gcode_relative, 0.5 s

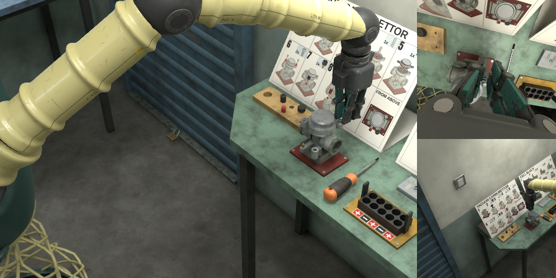R 921 -276 137, -1 0 -100, 15 -99 0, 13. Camera 175 -1190 1051, 29 70 -65, 90 -42 -5

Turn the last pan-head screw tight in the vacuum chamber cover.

G91 G1 X-5.4 Y-18.6 Z-0.4 A-0.5 B-0.1 C-54.2 S0.2
